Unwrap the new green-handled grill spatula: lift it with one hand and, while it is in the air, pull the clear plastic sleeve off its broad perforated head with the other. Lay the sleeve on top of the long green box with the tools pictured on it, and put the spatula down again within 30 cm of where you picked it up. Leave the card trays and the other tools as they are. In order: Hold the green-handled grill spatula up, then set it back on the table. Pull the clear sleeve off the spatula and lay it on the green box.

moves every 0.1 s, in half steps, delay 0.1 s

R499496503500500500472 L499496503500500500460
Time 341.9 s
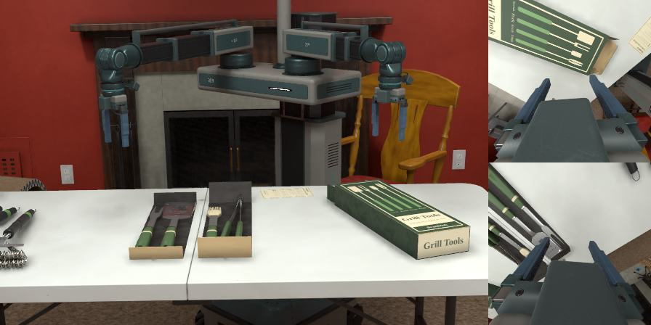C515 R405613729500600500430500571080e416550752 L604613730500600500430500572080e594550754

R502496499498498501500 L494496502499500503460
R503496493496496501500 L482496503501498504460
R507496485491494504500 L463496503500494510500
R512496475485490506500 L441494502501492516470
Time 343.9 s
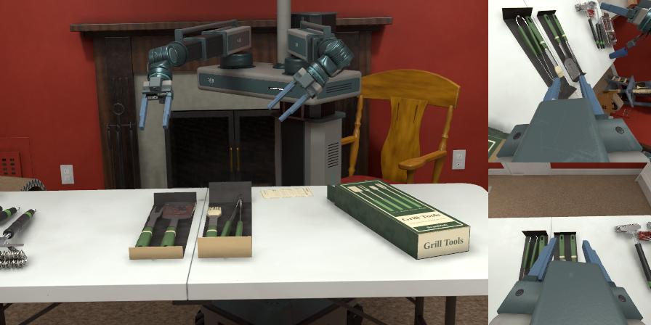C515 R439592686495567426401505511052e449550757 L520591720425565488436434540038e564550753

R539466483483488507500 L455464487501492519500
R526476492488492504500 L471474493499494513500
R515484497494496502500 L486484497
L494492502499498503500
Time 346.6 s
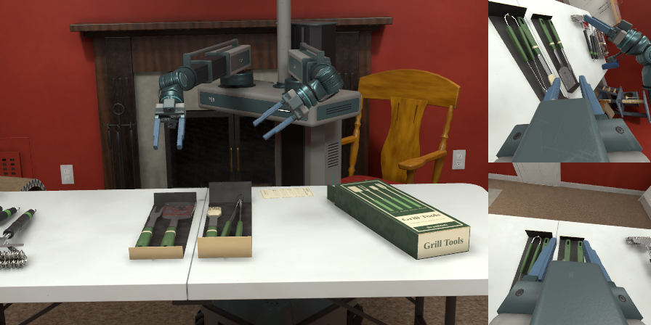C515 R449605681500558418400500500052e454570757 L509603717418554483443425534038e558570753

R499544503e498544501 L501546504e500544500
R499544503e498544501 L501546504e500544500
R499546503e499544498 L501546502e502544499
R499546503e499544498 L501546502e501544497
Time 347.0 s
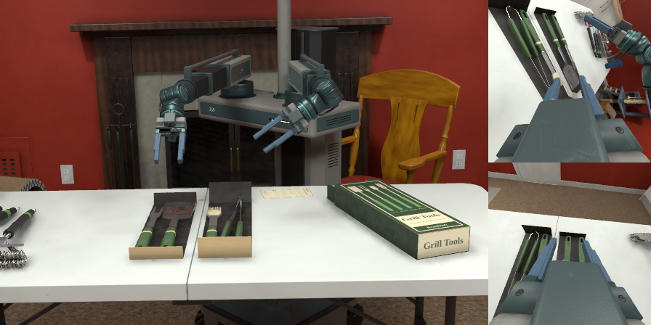C515 R449615681500557418400500500052e454580757 L509612717418554483444425534038e558580754

R499546503e500544500 L499546503e499544498
R499546503e500544500 L499546503e500544500
R499548503e499544498 L499550503e499544498
R499548503e499544498 L499548503e499544498
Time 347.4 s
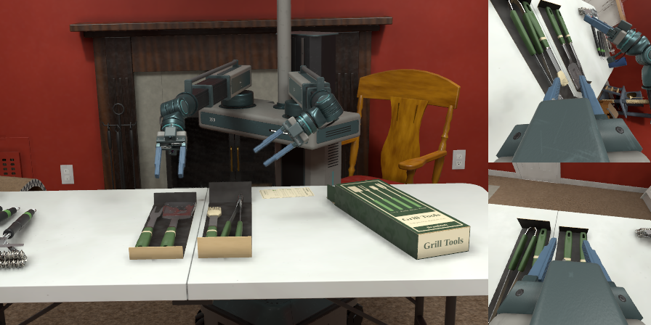C515 R449626681500557418400500500052e454590757 L509624717418554483444425534038e559590753

R499546503e500544500 L499546503e500544500
R501548504e500544500 L499548503e500544500
R501544502e500544500 L499546503e500544500
R501544502e500544500 L499544503e502544499
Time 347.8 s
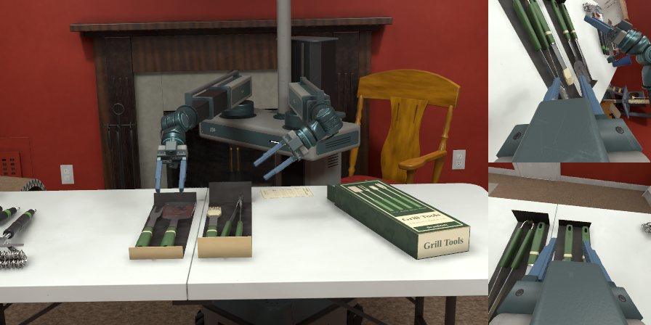C515 R449636681500558418400500500052e454600757 L509634717418554483443425534038e558600753

R499546503e499544498 L501546502e502544499
R499548503e499544498 L501548502e500544500
R499546503e499544498 L499548503e500544500
R499546503e500544500 L499546503e500544500
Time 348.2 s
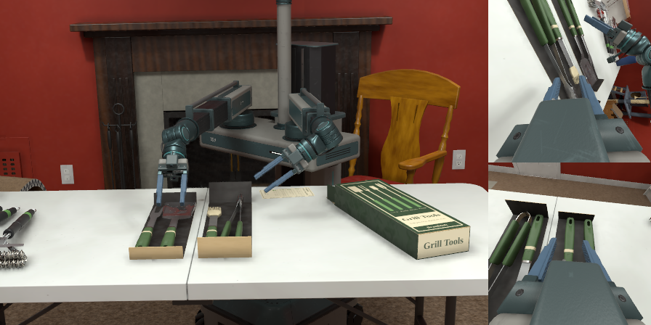C515 R449645681500557418400500500052e454610757 L509642717418554483444425534038e558610753

R499542503e499544503 L499542503e502544499
R499534503e499544506 L501534502e504544499
R501524502e501534504 L499524503e503534501
R501514502e499520503 L499514503e502520499
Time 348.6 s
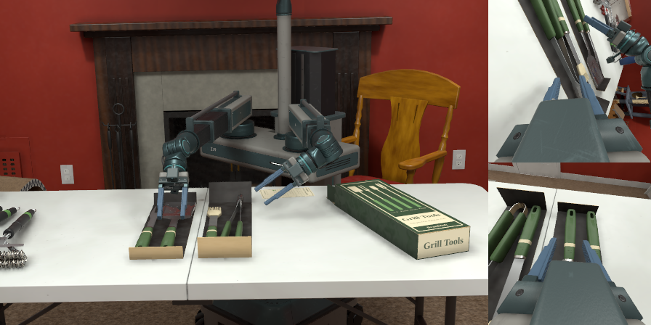C515 R449655681500556417400500500052e454619758 L509653717417553482444424534038e559619753

Re500508500 L499504503e500508500
R499498503 Le502502499
hold
hold
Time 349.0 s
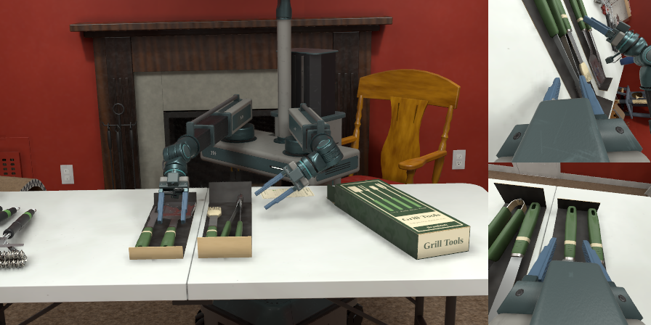C515 R449657681500556417400500500052e454622758 L509655717417553482445424534038e559622753

R499498503
R499502503503500501500
R499510506506498501500
R499514506510498500500
R496520505512500499500
R497522507514500500500
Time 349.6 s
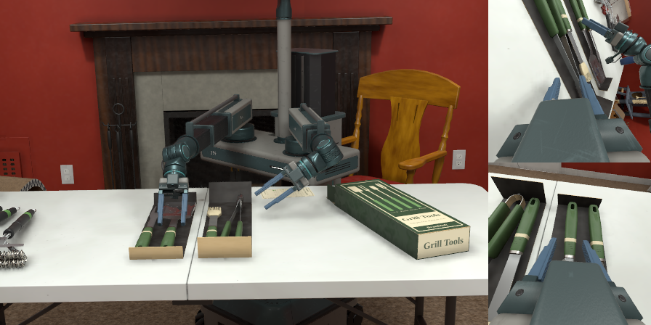C515 R449660682500560420400500499052e454622757 L509655717417553482445424534038e559622754

R499520506513500501500
R499516506512500499500
R499510506507500500500
R498506504504500499500
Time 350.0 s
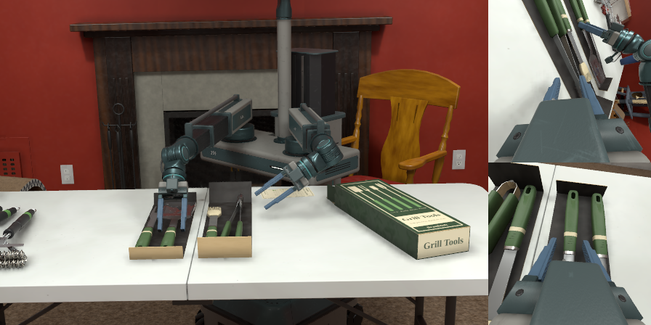C515 R448664682501567426400500499052e453622753 L509655717417553482445424534038e559622754

hold
R499498503500500500500
hold
hold
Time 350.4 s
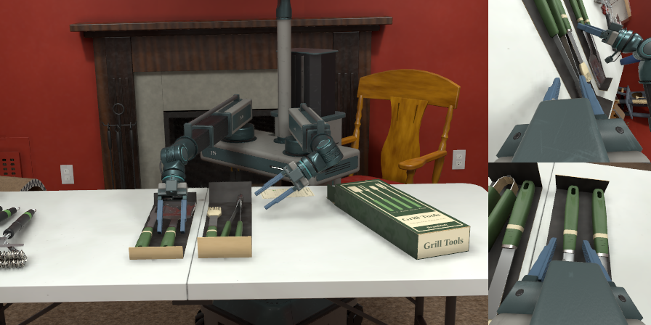C515 R448666683501569428400500499052e453622753 L509655717417553482445424534038e559622753

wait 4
R499496503
hold
hold
R499496503500500500460
R499496503500500500460
R499496503500500500460
hold
R501496502500500500460
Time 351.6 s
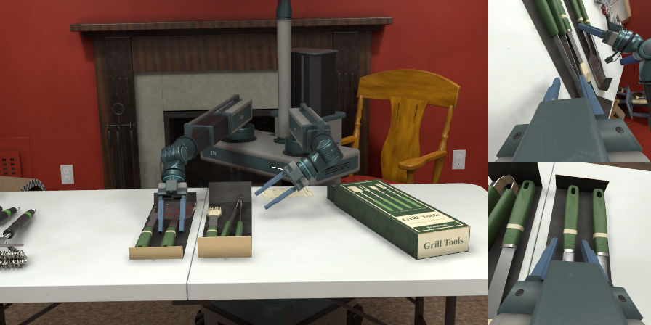C515 R448666683501569428400500499040e453622753 L509655717417553482445424534038e559622753

hold
hold
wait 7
R499488503e498492501 L499488503e500492500
R499472503e498476501 L499472503e500476500
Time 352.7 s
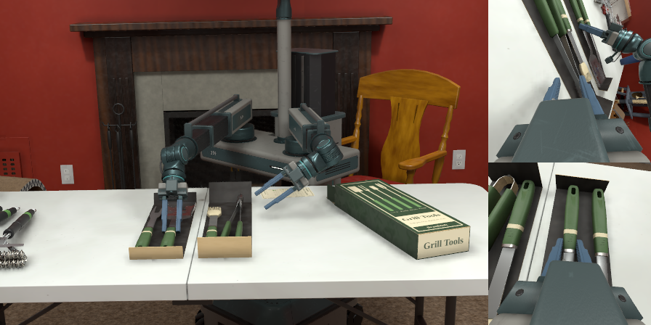C515 R448666683500569428400500499027e453622753 L509655717417553482445424534038e559622754

R499454503e499462503 L499454503e502462499
R499442503e499454506 L501444502e504454499
R499434503e500454510 L501438502e504454499
R499438503e501456509 L501440504e503456501
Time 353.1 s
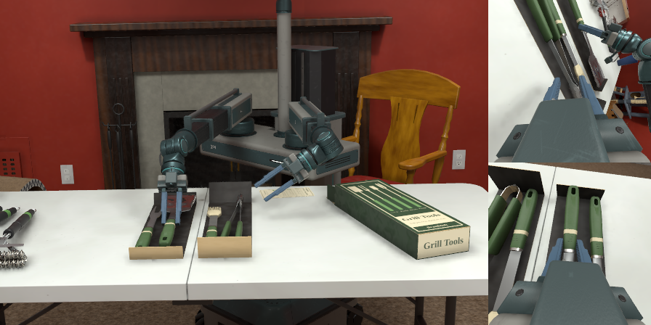C515 R448658683501569428400500499027e453615753 L509648717416552482445424534038e559615753

R499440503e501456504 L501444504e501456502
R499448503503500501500e500456500 L499450503e499456498
R499460503e499460496 L499464503e496460498
hold
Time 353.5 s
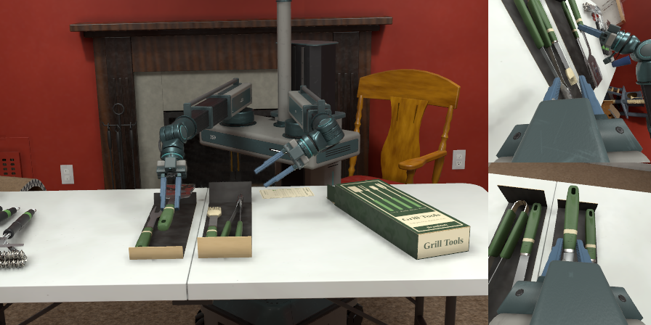C515 R448648683501568427400500499027e453605753 L509637717416551482446423535038e559605754

L499494503
hold
hold
hold
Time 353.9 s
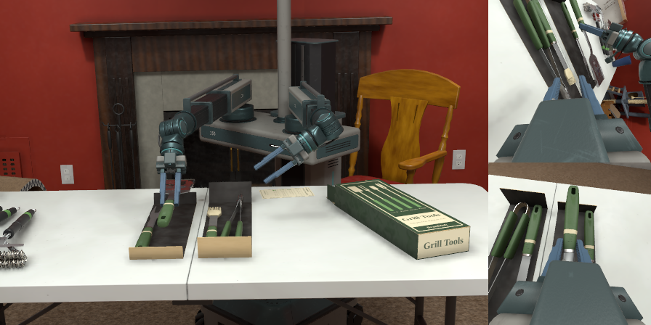C515 R448646683500569428400500499027e453602753 L509635717417553482445424534038e559602754

R503494501499502498500
R507494495498504494500 L498496504
R512494489499508488500 L497498507503500501500
R517496483500514486500 L496498508
R522496475499518481500 L494498509504498499500
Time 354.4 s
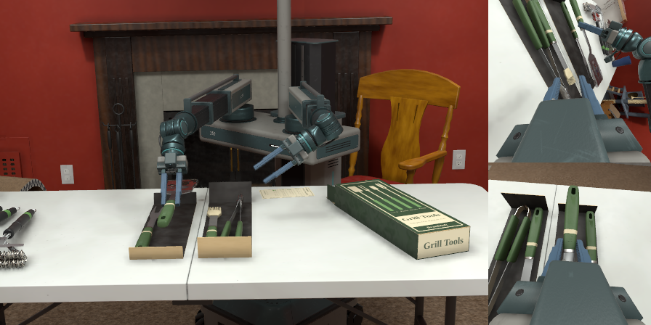C515 R449645681501569427400505503027e454602751 L508635717417553483445424534038e559602754

R526494470498522477500 L492498513506496501500
R529494468499522474500 L492498513506496501500
R529494468499522474500 L492500513504498499500
R528492466498524472500 L492500513506498498500
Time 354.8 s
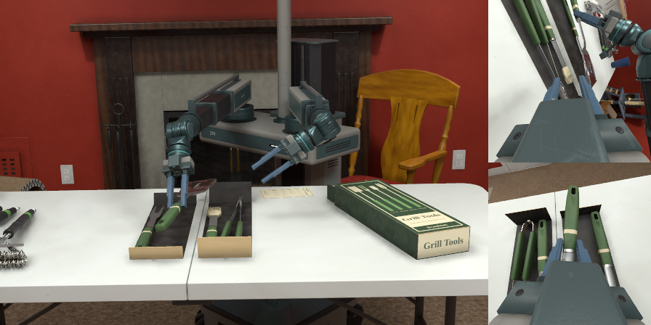C515 R454646675501569427404520518027e458602745 L507636719417553483444422530038e557602755

R529492465498524472500 L492500513507498500500
R529494468499522474500 L492498513506498501500
R526494467499522474500 L492498513506498501500
R526492467499524474500 L492498513506496501500
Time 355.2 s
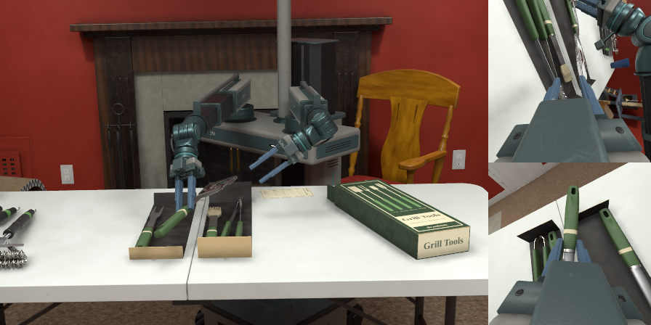C515 R461645667502568427414539534027e463602738 L505636721417554484444421525038e556602757

R527492469497522475500 L492500513504496499500
R525492473498520480500 L492500510504498499500
R518494477497516482500 L494498509504498499500
R511494485498510487500
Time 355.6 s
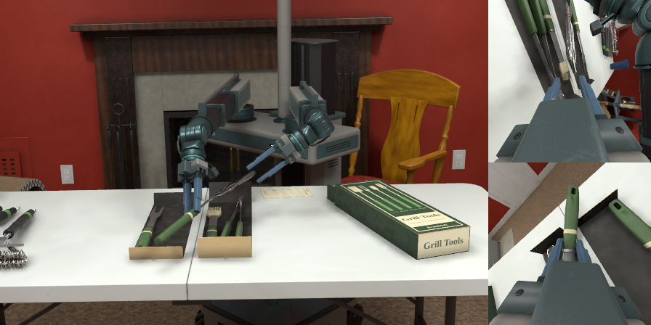C515 R466645660502568426430553547027e467602731 L503637723418555485443421521038e554602759

R507494493499506491500 L497496507
L498496504500500500500
hold
hold
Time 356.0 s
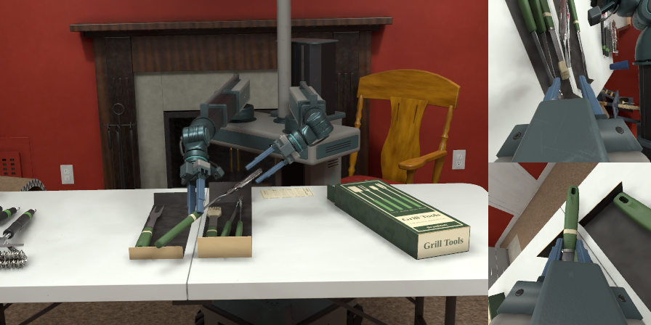C515 R468645657503567426436558551027e469602729 L503637724418555485443420519038e554602759

hold
L499496498500500500496
L498496494
L496496488
L493496483
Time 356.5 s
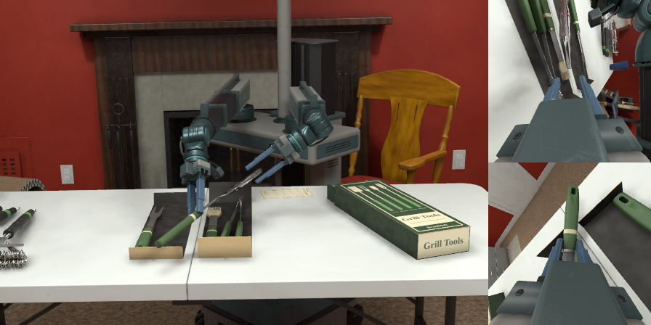C515 R468645657503567426436558551027e469602729 L502637723418555485443420519038e553602758

L492496474
L490496468500500500496
L488496465
L489496466500500500496
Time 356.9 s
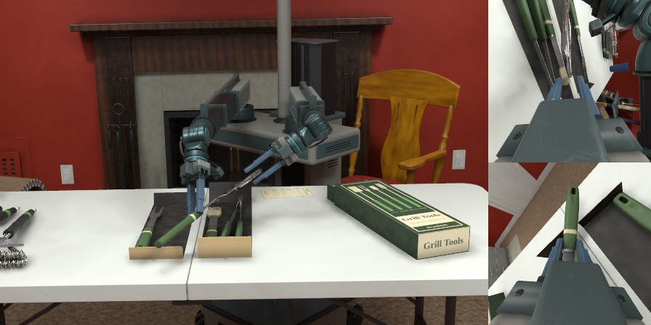C515 R468645657503567426436558551027e469602729 L501637718418555485443420519030e552602752

L491496472
L492496478500500500496
L494496485
L497496492500500500496
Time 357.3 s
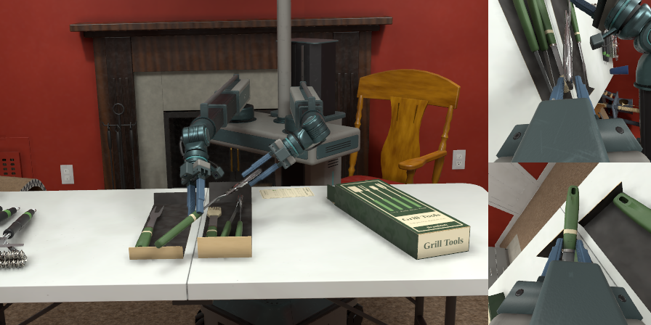C515 R468645657503567426436558551027e469602729 L498637711418555485443420519022e550602746

L499496498
L500496500500500500496
hold
L499496503499500498496
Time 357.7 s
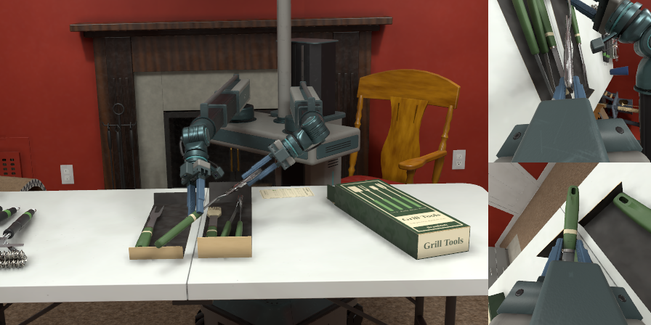C515 R468645657503567426436558551027e469602729 L498637709418555486443420518014e550602744

hold
L501496504500500500497
hold
L501496502500500500497
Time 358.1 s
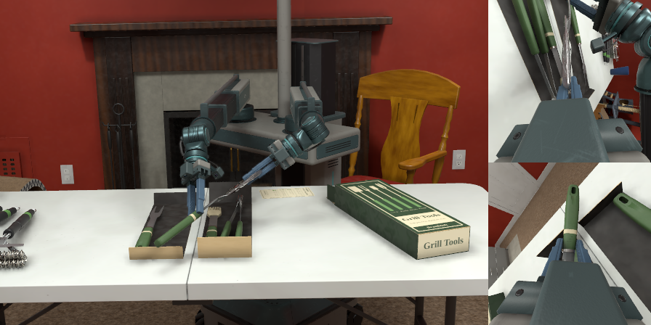C515 R468645657503567426436558551027e469602729 L498637709418555486443420519004e550602744

hold
hold
L499498503500498500505
hold
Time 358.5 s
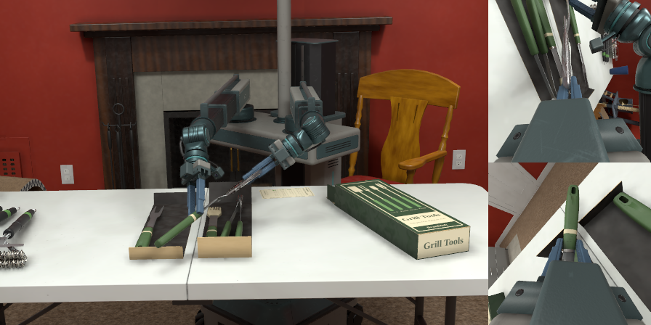C515 R468645657503568426436558551027e469602729 L498637709418555486443420519004e550602744

hold
L502498503
hold
hold
hold
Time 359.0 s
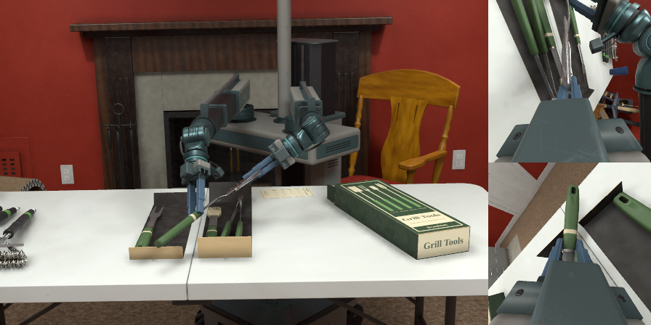C515 R468645657503567426436558551027e469602729 L498637709418555485443420519004e550602744

R500494500 L502498503
L506498505
R502494496 L512496511
R503494493499502503500 L519496516
R504492488 L525494522500500500500
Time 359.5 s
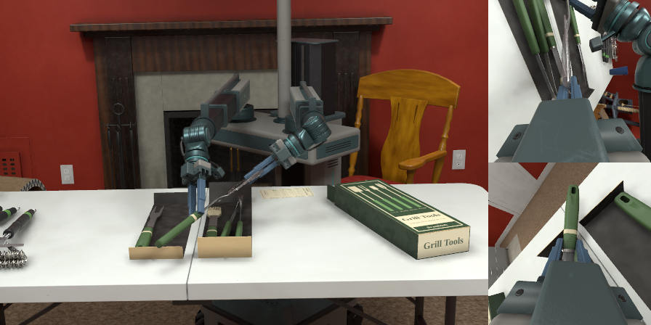C515 R469645657502568426436558551027e469602728 L499637710418555485443420519004e551602745

R504492485 L530494526501500502500
R505492482498500504500 L532494529
R505492479 L536494531499502503500
R511494478497500502500 L544492535498502504505
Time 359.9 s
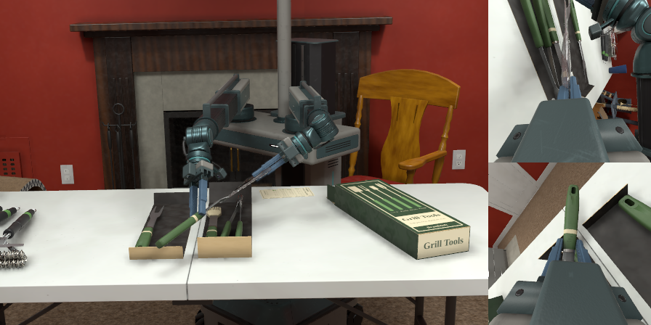C515 R470644653501567426435556551027e471602725 L506636714417554485444419519002e556602749

R514494478497500502500 L549492536498500504500
R516492477498500504500 L553490538
R512490479498498504500 L557490536499498503500
R505492489499496506500 L562490523499494503500
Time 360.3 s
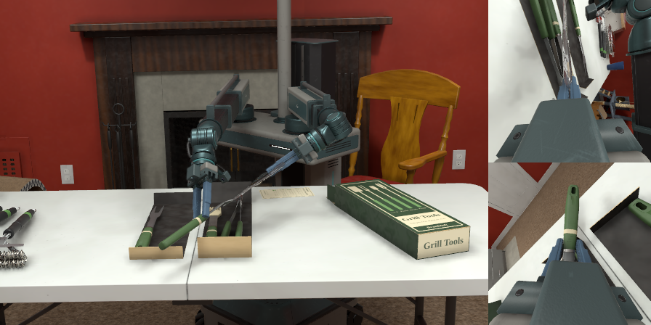C515 R473644648499566425434556550027e474602721 L517635721416552484446418520002e564602756

R495494503500492510500 L566492508501488504500
R486496522499486516500 L574490488503480505500
R476496539499482520500 L580490471506472505500
R468496552502478523500 L588490459506466505500
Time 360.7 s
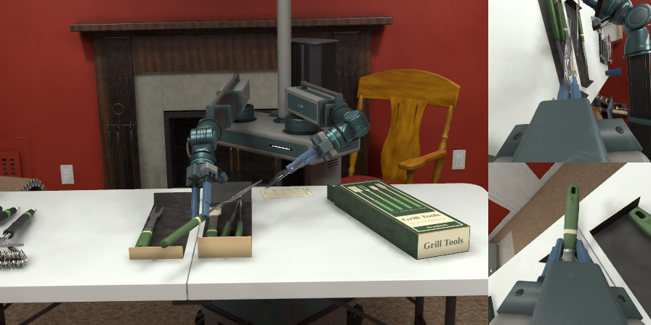C515 R471644649499566425425549544027e473602720 L532633721417549476447416512002e575602761

R464498557501476526500 L596492453506464505500
R462498561501478526500 L601492452506462505500
R462498561503478525500 L603494453507462507500
R462498558503476525500 L606494456509462506500
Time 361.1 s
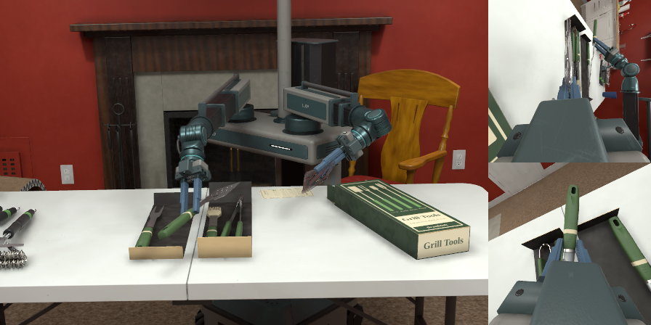C515 R463644661500567426411534531027e467602731 L553632711424548457450414493002e588602761

R463498555503478525500 L608496459507464507500
R464498557503478525500 L610496463506464505500
R464498557502478523500 L610498465506466505500
R463498552500480522500 L606502470508466504500
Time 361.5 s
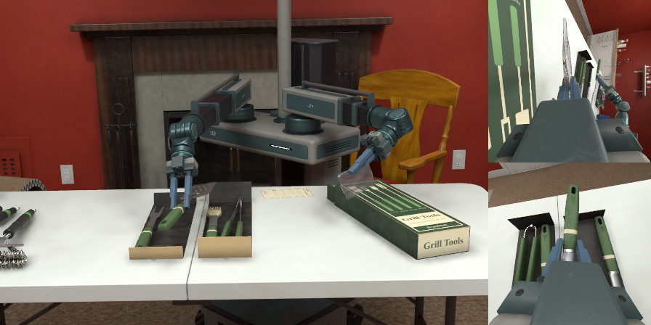C515 R455645673500568427402516515027e460602742 L576632701435547441458412476002e602602761

R469498546502482520500 L598508476508470502500
R476498539501486516500 L580516486510476498500
R482498530501488512500 L563524496514482495500
R490496517500494507500 L542534508518488490500
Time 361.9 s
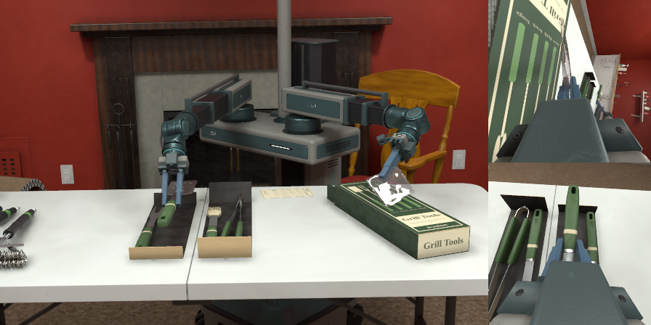C515 R449646682500569428400502502027e454602751 L596635697447552433465415461002e613602760

R493496507499498503500 L526540513520496486500
R498496504 L513538515519500485500
L510530515515500487500
L506520513512500492500
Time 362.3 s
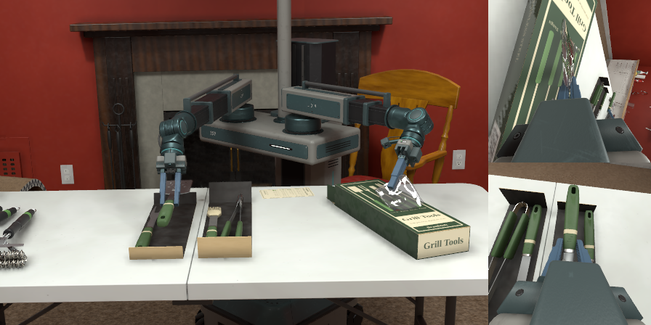C515 R448646683500569428400500500027e453602753 L601643699455565439459424449002e614602758

R501494502498500501500 L504510509507500495500
L502504506
R499496503
L499498503500500500500
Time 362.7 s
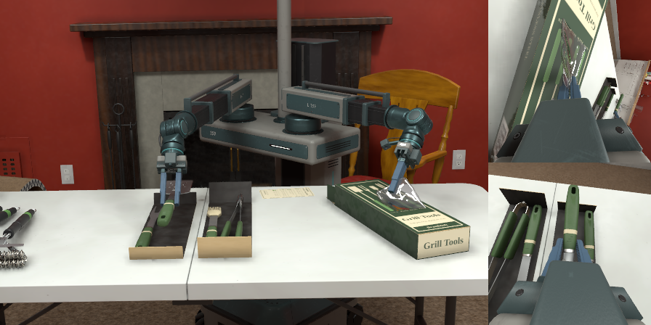C515 R448646683500569428400500500027e453602753 L602646700458569442456428446002e614602758

hold
hold
L501494502500500500522
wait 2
L499496503
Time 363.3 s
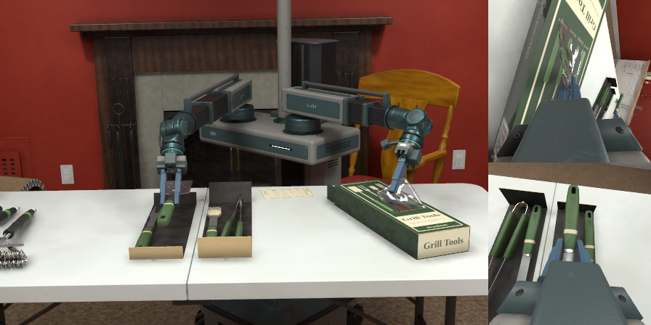C515 R448646683500569428400500500027e453602753 L602646700457569442456428446003e614602758

hold
hold
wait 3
L499494506
L499494513
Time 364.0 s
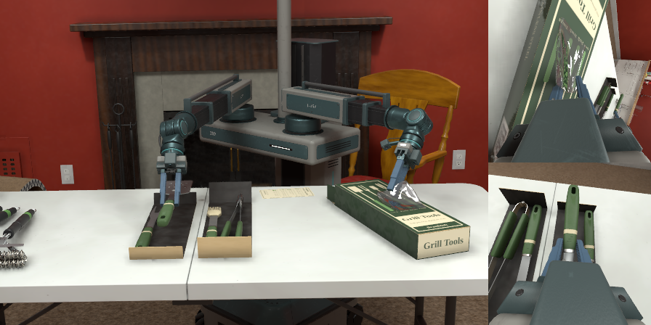C515 R448646683500569428400500500027e453602753 L602646700457569442456428446024e614602758

L498492526498500501500
L498490540497500502500
L499488552497500502500
L502486559495500503500
